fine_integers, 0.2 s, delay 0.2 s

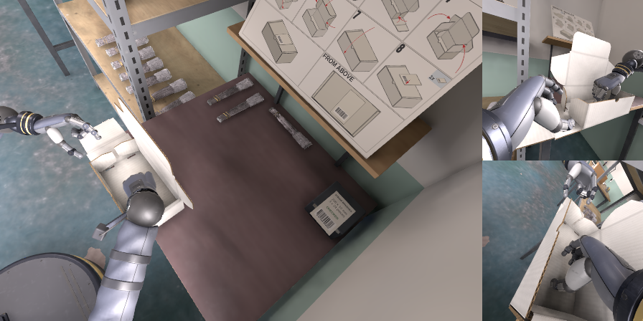R 585 -18 798, 10 0 -99, 4 100 1, 38, tips 15 10 124, 15 82 126, 6 43 74, -10 40 66, -22 39 59. L 535 187 850, 30 -82 -49, -86 -1 -51, 41, tips 14 -8 124, 15 -85 125, 6 -43 74, -10 -41 66, -21 -39 60. Base. Camera 582 -326 1528, 37 30 -88, 79 -61 13
58549,-1802,79757,567,30399,92,3814,1502,953,12421,1525,8190,12572,600,4344,7376,-972,4000,6573,-2163,3943,5922,53497,18731,85032,14959,-19787,13932,4096,1447,-820,12409,1502,-8519,12510,606,-4314,7399,-967,-4056,6621,-2123,-3918,5976,0,0,0

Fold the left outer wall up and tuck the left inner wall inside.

58603,-2000,78221,577,30503,-303,4359,1490,923,12432,1457,9244,12569,579,4364,7350,-979,4022,6538,-2118,3936,5839,52348,20942,82735,14465,-22802,15432,4677,1547,-473,12409,1502,-8867,12510,605,-4306,7396,-975,-4090,6623,-2139,-3916,5938,-1,-1,5
